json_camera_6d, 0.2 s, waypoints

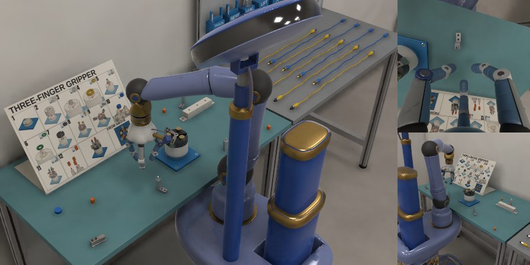R -170 83 1612, -1 79 61, -87 30 -39, 34, tips 0 -25 146, 22 13 146, -22 13 147. Base. Camera 1170, 1 -80 -61
{"arm": {"position": [-0.170, 0.083, 1.612], "rotation": [0.491, 0.537, -0.686, -0.871, 0.295, -0.393], "gripper": 0.034, "thumb": [0.000, -0.025, 0.146], "index": [0.022, 0.013, 0.146], "middle": [-0.022, 0.013, 0.147]}, "base": [0.000, 0.000, 0.000]}

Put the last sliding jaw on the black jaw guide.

{"arm": {"position": [-0.198, 0.124, 1.576], "rotation": [0.785, 0.382, -0.488, -0.620, 0.470, -0.628], "gripper": 0.034, "thumb": [0.000, -0.025, 0.146], "index": [0.022, 0.013, 0.146], "middle": [-0.022, 0.013, 0.147]}, "base": [0.000, 0.000, 0.000]}
